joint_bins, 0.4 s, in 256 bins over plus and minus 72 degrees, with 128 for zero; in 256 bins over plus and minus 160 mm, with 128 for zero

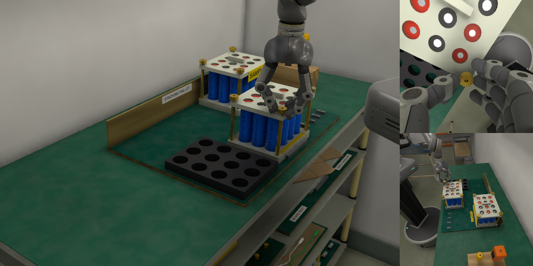R joints -88 51 -77 135 49 66 76, 404 146 174, 0 1 -100, -63 -78 0, 20, tips 0 -22 176, 30 16 178, 0 21 178, -30 17 177. Torso joints 838. Base. Camera -394 843 623, 77 -45 -45, -50 -87 2

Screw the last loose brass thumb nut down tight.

123 147 118 129 133 149 196 8 128 126 129 128 128 128 128 129 128 128 128 128 128 128 128 128
